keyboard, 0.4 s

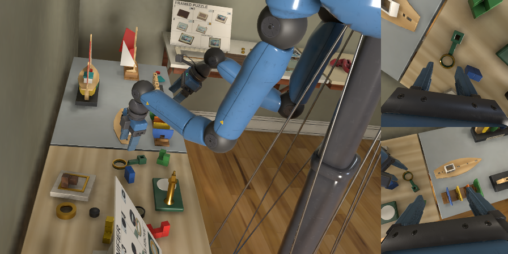R 46 667 1400, -55 83 11, -2 -14 99, 94. L -91 792 1235, -15 98 13, 57 19 -80, 50. Base. Camera 895, 8 49 87, 99 -17 0

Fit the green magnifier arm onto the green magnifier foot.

L> d46 f31 w27 k7 e8 l7
